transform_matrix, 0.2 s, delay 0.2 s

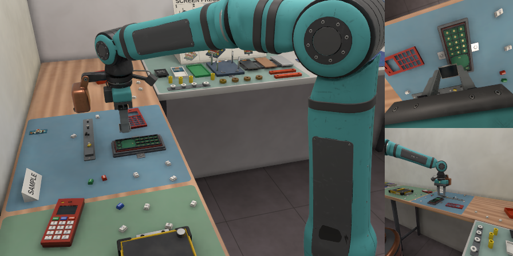R 618 -294 882, 0 -1 -100, -42 91 0, 43. Camera 267 543 1372, 16 -86 -49, -98 -18 0
matrix: -0.908 -0.419 -0.002 0.618 -0.419 0.908 -0.006 -0.294 0.004 -0.004 -1.000 0.882; gripper: 0.043

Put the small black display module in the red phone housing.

matrix: -0.899 -0.438 -0.004 0.600 -0.438 0.899 0.000 -0.265 0.004 0.002 -1.000 0.861; gripper: 0.039
